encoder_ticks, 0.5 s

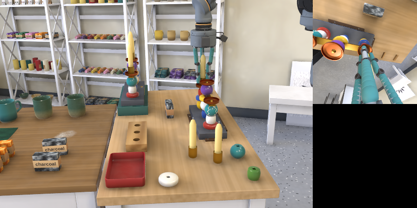R joints 5 0 59 76 -14 53 -126, 667 -56 155, 0 0 -100, 96 29 0, 26. Torso joints 873. Base. Camera -155 914 519, 71 -61 -35, -66 -75 -3
2107,2049,2714,2916,1890,2650,612,26,873,0,0,2048

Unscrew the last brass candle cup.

2139,2005,2713,2913,1886,2656,365,21,874,0,0,2048
